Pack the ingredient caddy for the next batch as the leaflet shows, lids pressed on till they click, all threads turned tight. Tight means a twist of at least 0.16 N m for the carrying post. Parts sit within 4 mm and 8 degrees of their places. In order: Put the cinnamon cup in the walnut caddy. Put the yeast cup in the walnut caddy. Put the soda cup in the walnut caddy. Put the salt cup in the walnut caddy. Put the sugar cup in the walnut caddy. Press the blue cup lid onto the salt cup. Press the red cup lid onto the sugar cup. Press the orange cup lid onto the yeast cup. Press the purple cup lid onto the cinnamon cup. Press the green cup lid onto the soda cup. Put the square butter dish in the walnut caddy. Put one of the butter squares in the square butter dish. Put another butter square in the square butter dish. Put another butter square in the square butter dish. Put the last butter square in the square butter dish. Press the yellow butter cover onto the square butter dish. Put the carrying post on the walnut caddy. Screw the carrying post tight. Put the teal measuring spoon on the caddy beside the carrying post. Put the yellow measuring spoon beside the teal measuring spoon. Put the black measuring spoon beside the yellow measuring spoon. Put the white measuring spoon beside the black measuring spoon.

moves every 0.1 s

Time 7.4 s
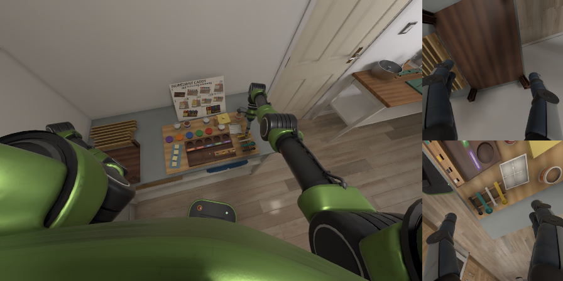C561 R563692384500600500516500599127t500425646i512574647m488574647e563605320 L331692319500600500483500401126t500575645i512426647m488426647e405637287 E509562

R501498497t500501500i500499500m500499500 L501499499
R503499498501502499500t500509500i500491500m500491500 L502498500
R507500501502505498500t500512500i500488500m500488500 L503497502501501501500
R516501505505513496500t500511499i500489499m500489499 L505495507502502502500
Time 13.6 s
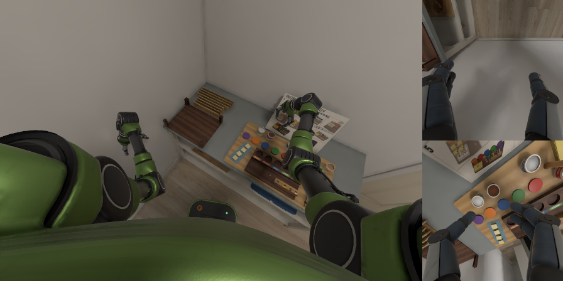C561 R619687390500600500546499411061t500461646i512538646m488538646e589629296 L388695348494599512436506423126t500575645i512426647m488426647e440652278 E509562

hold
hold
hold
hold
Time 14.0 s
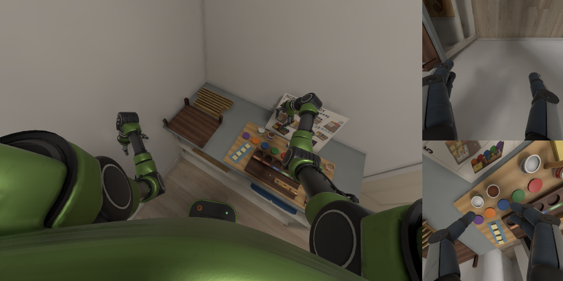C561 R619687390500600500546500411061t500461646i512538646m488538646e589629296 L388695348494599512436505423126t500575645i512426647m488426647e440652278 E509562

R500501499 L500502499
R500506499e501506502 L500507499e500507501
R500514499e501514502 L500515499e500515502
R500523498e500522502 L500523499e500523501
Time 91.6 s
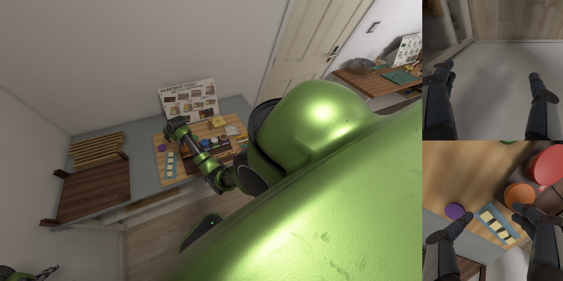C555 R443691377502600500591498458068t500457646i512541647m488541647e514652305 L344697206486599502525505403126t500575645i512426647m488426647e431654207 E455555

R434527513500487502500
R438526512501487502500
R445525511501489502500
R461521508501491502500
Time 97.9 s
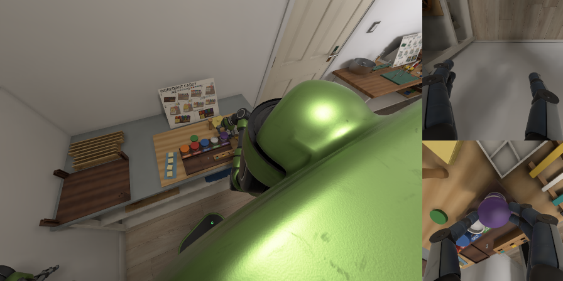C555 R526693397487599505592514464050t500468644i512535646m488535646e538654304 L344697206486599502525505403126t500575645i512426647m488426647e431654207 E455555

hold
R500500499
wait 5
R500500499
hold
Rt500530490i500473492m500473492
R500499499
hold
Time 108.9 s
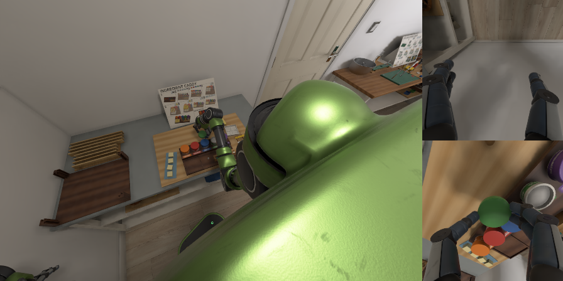C555 R491690397493600504588509453050t500469644i512536646m488536646e528654306 L344697206486599502525505403126t500575645i512426647m488426647e431654207 E455555

R568493476503518505500
R558501479503516504500
R541508485502512502500
R524512491501507501500
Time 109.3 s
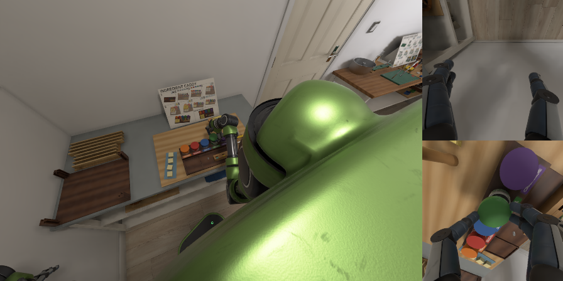C555 R508691392489599509578514439050t500469644i512536646m488536646e534657293 L344697206486599502525505403126t500575645i512426647m488426647e431654207 E455555

R511511496
hold
R501504499
hold
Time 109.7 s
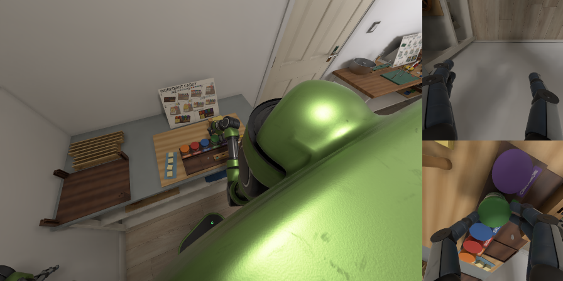C555 R510693391489599509577514438050t500469644i512536646m488536646e534657290 L344697206486599502525505403126t500575645i512426647m488426647e431654207 E455555

R501501499
hold
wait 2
R500502501499500499500
R500504501498500499500
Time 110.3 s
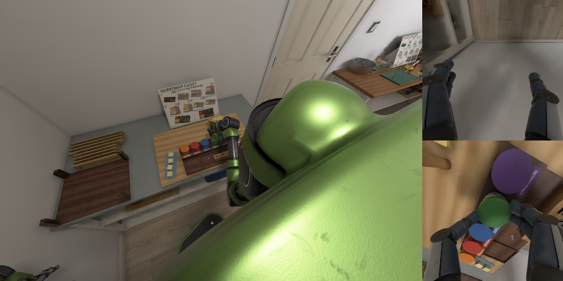C555 R510694391489599509577514438050t500469644i512536646m488536646e534657290 L344697206486599502525505403126t500575645i512426647m488426647e431654207 E455555

R499506501
R499505501
R498504502498500498500
R498503502497500497500
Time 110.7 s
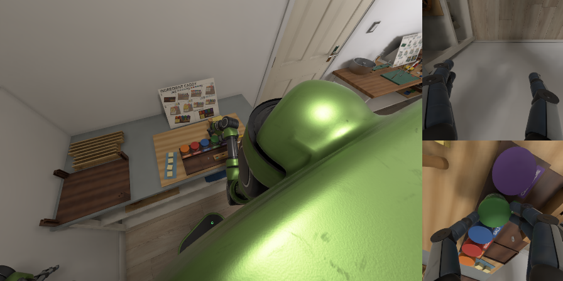C555 R510696391491599507577512437050t500469644i512536646m488536646e534657291 L344697206486599502525505403126t500575645i512426647m488426647e431654207 E455555

R497503502496500495500
R498503502495500494500
R499503501495500493500
R500503501495500493500
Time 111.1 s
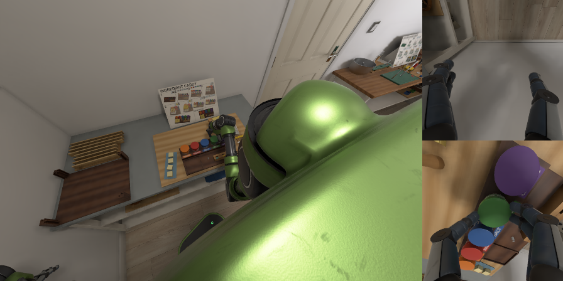C555 R509697392497600502578504437050t500469644i512536646m488536646e533656295 L344697206486599502525505403126t500575645i512426647m488426647e431654207 E455555

R501504500496500495500
R501504499
hold
hold
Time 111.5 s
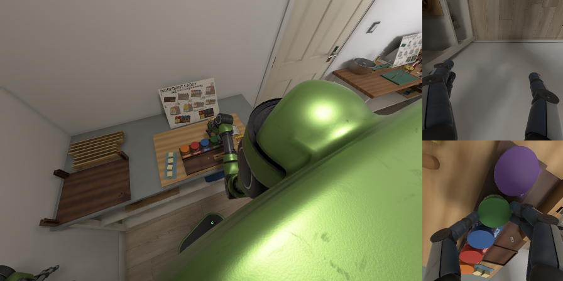C555 R509698392501600498578498437050t500469644i512536646m488536646e533656298 L344697206486599502525505403126t500575645i512426647m488426647e431654207 E455555

hold
R501506499
R501508499
R501510499
R502511499
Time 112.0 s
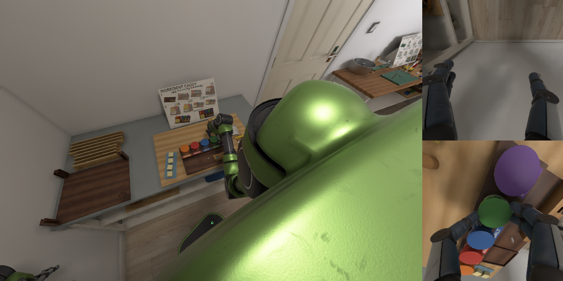C555 R509698393501600499578498437050t500469644i512536646m488536646e533656298 L344697207486599502525506403126t500575645i512426647m488426647e431654208 E455555

R502510499
R502509499
R502506499
R502502499
R502501499
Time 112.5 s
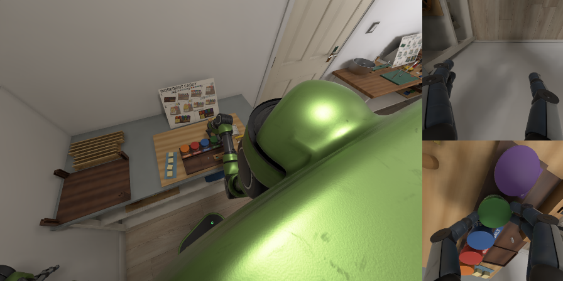C555 R509698393502600498578498437050t500469644i512536646m488536646e533656299 L344697207486599502525506403126t500575645i512426647m488426647e431654208 E455555

hold
hold
hold
R502506499
R502509499
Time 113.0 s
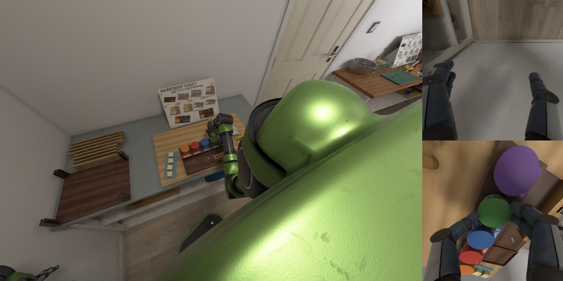C555 R509698392501600498578498437050t500469644i512536646m488536646e533656298 L344697207486599502525505403126t500575645i512426647m488426647e431654207 E455555

R502512499
R502514499
hold
R502512499
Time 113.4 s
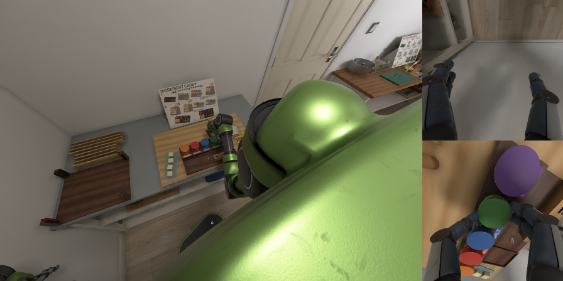C555 R509699393501600499578498437050t500469644i512536646m488536646e533656299 L344697207486599502525506403126t500575645i512426647m488426647e431654208 E455555

R502507499
R502500499
R502498498
R502498498
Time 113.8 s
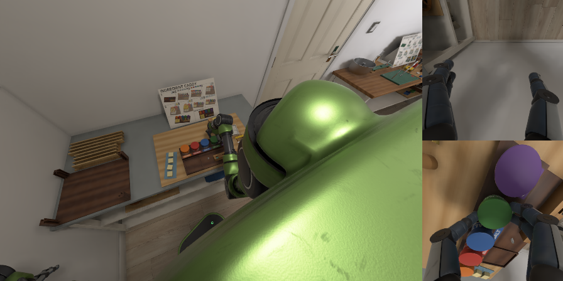C555 R509699392502600498578498437050t500469644i512536646m488535646e533656298 L344697207486599502525505403126t500575645i512426647m488426647e431654207 E455555

hold
R501498499
hold
hold
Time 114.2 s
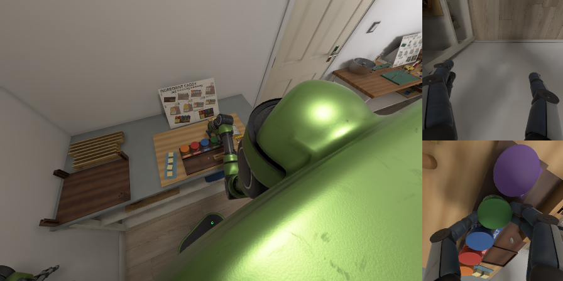C555 R509698392501600498578498437050t500469644i512536646m488535646e533656297 L344697206486599502525505403126t500575645i512426647m488426647e431654207 E455555

hold
hold
R501500499t500516496i500486498m500486498
R501500499t500501500i500499500m500499500
Rt500499500i500501500m500501500
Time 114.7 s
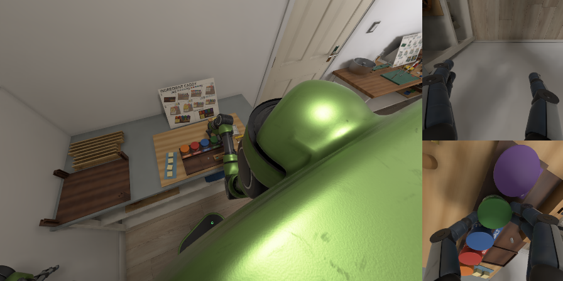C555 R509699392501600498578498437052t500468644i512536647m488536647e533656297 L344697206486599502525505403126t500575645i512426647m488426647e431654207 E455555

Rt500498500i500502500m500502500
R501499500t500497500i500503500m500503500
R501496500t500491500i500508500m500508500
R501491500t500480501i500515500m500515500
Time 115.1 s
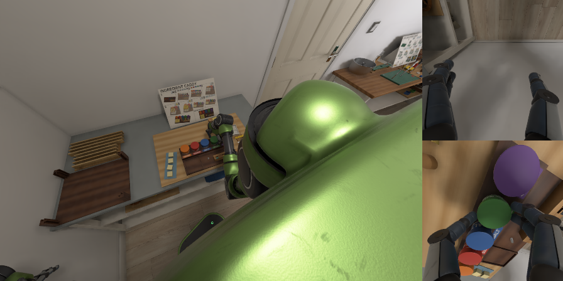C555 R509698392501600498578498437061t500463644i512541647m488540647e533656297 L344697206486599502525505403126t500575645i512426647m488426647e431654207 E455555

R501486500t500476501i500521500m500521500
R505482503500496500500t500483501i500514500m500514500
R512482509500491500500t500492500
R525487520500482500500
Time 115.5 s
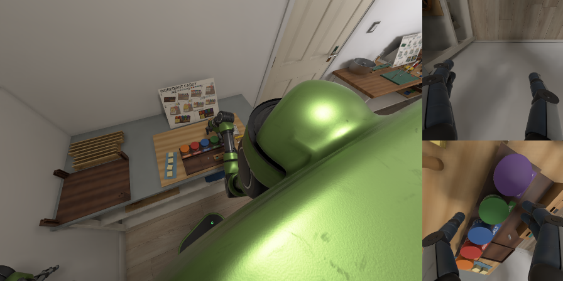C555 R510693393501600498580498440102t500440646i512559647m488558647e533656299 L344697206486599502525505403126t500575645i512426647m488426647e431654207 E455555

R538493532500475501500m500501500
R549498541501468501500
R555501546501465501500
R557504548501463501500
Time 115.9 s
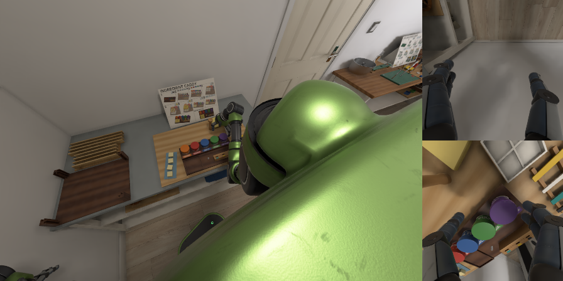C555 R524692405501600499595499467103t500440646i512559647m488559647e536651314 L344697206486599502525505403126t500575645i512426647m488426647e431654207 E455555

R556508548501463501500
R550516542501465501500
R540524533500468501500
R526527520500476501500
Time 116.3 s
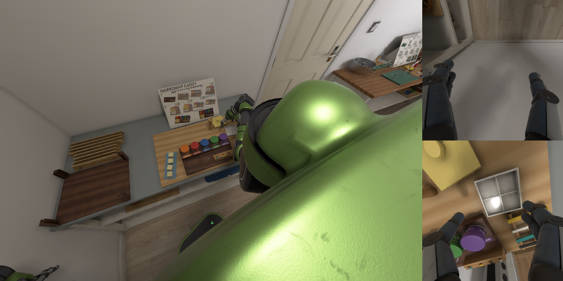C555 R540697419500600500600500506103t500440646i512559647m488559647e544639335 L344697206486599502525505403126t500575645i512426647m488426647e431654207 E455555

R513523510500484501500
R505515502501491500500
hold
hold
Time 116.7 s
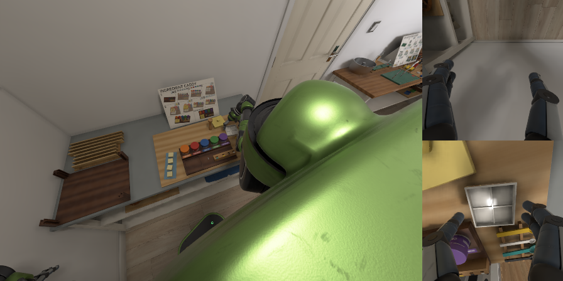C555 R543703421500600500598500521103t500440646i512559647m488559647e546634341 L344697206486599502525505403126t500575645i512426647m488426647e431654207 E455555

hold
hold
R500506499
R500512499
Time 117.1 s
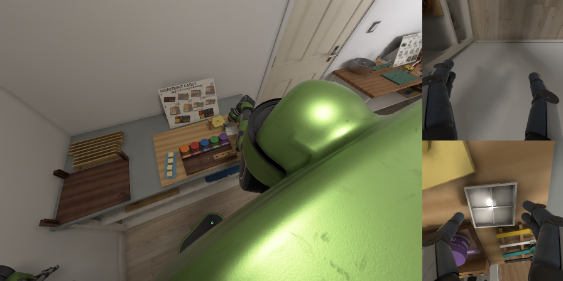C555 R543704422500600500598500521103t500440646i512559647m488559647e546634341 L344697206486599502525505403126t500575645i512426647m488426647e431654207 E455555

R500517499
R500517499
R500512498
hold
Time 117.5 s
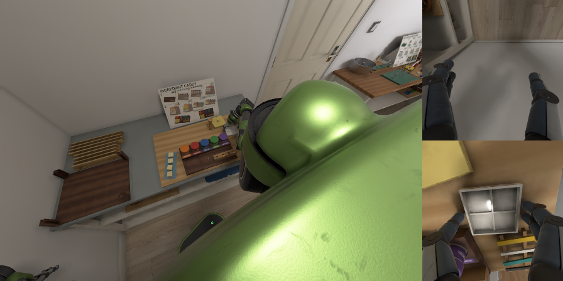C555 R543710421500600500598500521103t500440646i512559647m488559647e546633342 L344697206486599502525505403126t500575645i512426647m488426647e431654207 E455555

hold
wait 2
Rt500504500i500497500m500497500
Rt500505500i500496500m500496500
Rt500505500i500496500m500496500
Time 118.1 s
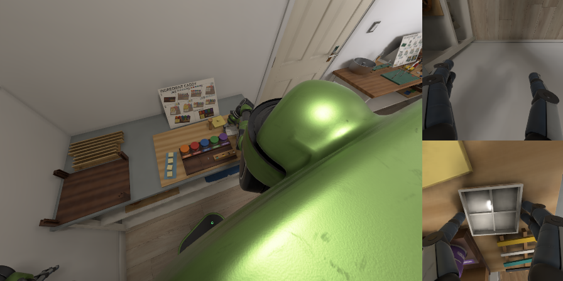C555 R543710421500600500598500521098t500443646i512557647m488557647e546633342 L344697206486599502525505403126t500575645i512426647m488426647e431654207 E455555

Rt500505500i500496500m500496500
Rt500505500i500496500m500496500
Rt500505500i500496500m500496500
Rt500501500i500499500m500500499
R501499499t500509500i500493500m500494500
Rt500518500i500486501m500486501
Rt500525498i500481500m500481500
R500498499
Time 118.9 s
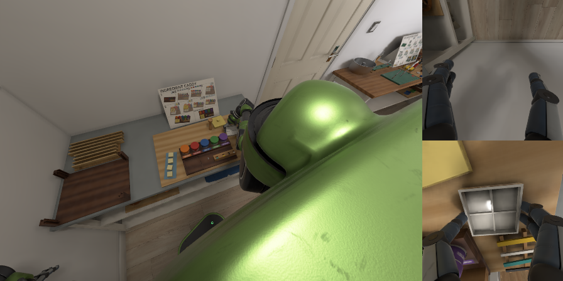C555 R544710421500600500598500521088t500448645i512553647m488553647e546633342 L344697206486599502525505403126t500575645i512426647m488426647e431654207 E455555

R500491499t500526498i500480500m500480500
R499481499t500525498
R496463497500499500500
R491448493500498500500
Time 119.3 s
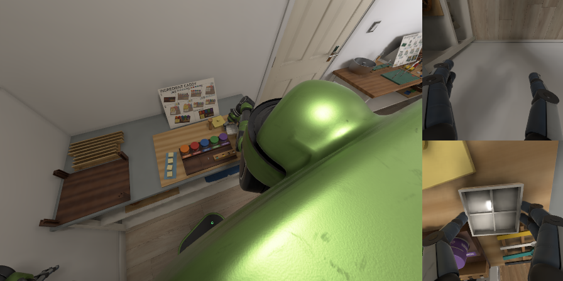C555 R543703421500600500598500522087t500449645i512553647m488553647e546634341 L344697206486599502525505403126t500575645i512426647m488426647e431654206 E455555

R480441485500497500500
R469445476500497500500
R456460467500497500500
R447476461
